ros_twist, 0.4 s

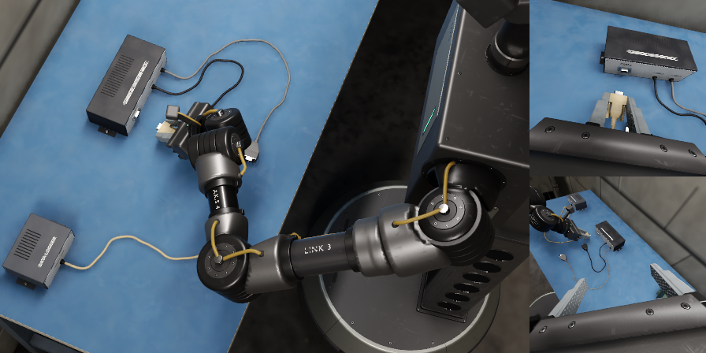R 451 -292 342, 61 40 -68, 74 -60 31, 110. L 616 46 48, 68 -19 -71, -27 -96 0, 30. Base. Camera 295 760 1714, 6 -37 -93, -97 -24 4

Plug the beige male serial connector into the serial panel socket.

right_twist: {linear: {x: 0.000, y: 0.000, z: 0.000}, angular: {x: 0.00, y: 0.00, z: 0.00}}
right_gripper: {position: 0.110}
left_twist: {linear: {x: 0.070, y: -0.042, z: -0.017}, angular: {x: 0.00, y: -0.01, z: 0.26}}
left_gripper: {position: 0.000}
cmd_vel: {linear: {x: 0.000, y: 0.000}, angular: {z: 0.000}}
